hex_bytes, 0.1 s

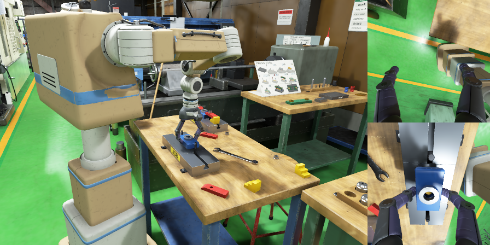R 26 442 981, -3 100 1, -91 -2 -42, 47, tips 0 -32 146, 0 32 146. L -343 279 1365, 0 100 0, 67 0 -75, 126, tips 0 75 146, 0 -74 147. Base. Camera 520, 0 35 94, 100 -1 0

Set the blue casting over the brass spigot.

7FE7FF829800800800BE4800800800800800800800800800800800800000800800800800800800800800800
